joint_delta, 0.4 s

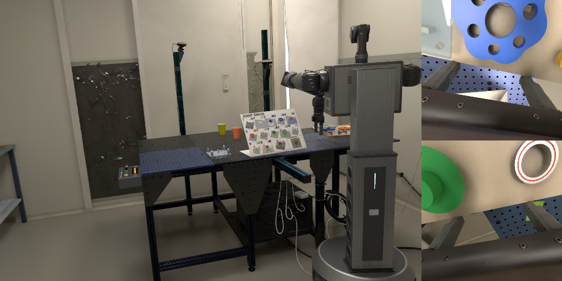R joints 91 29 -111 92 -71 0 59, 545 -244 95, 0 -2 -100, 100 8 0, 101. L joints 93 14 -113 94 -69 1 -95, 516 125 95, -1 2 -100, -100 -8 1, 102. Torso joints 782. Base. Camera -1874 653 574, 97 10 -20, 8 -99 -7

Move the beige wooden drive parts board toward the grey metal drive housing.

R501499515514512510515501 L502499516513517493518500 B400500500
